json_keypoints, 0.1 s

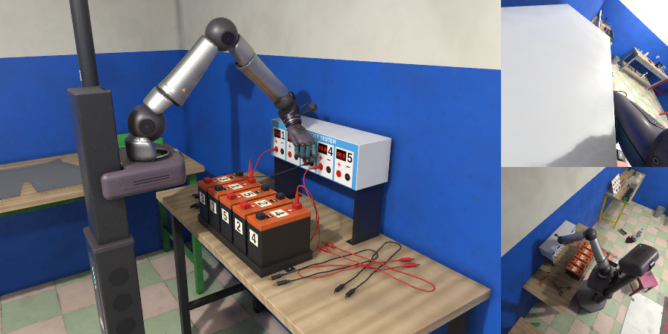R 572 -150 1061, 7 0 -100, -14 -99 -1, 6, tips 14 32 105, 18 61 108, 7 45 63, -10 43 56, -22 42 51. Base. Camera -306 -1213 1502, 49 81 -32, 85 -52 -2
{"arm": {"points": [562.8, -150.0, 1180.4, 573.4, -137.0, 1060.9, 569.8, -163.0, 1060.6], "thumb": [14.1, 31.9, 105.1], "index": [18.3, 61.1, 107.6], "middle": [6.8, 45.0, 62.7], "ring": [-10.3, 42.8, 55.5], "little": [-22.1, 42.2, 50.7]}, "base": [0.0, 0.0, 0.000]}

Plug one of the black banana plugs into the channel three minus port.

{"arm": {"points": [556.0, -149.4, 1197.2, 565.8, -136.3, 1077.6, 562.2, -162.5, 1077.3], "thumb": [15.2, 32.0, 105.0], "index": [18.3, 61.5, 107.5], "middle": [6.8, 44.5, 65.7], "ring": [-10.3, 42.3, 57.1], "little": [-21.6, 42.2, 50.7]}}
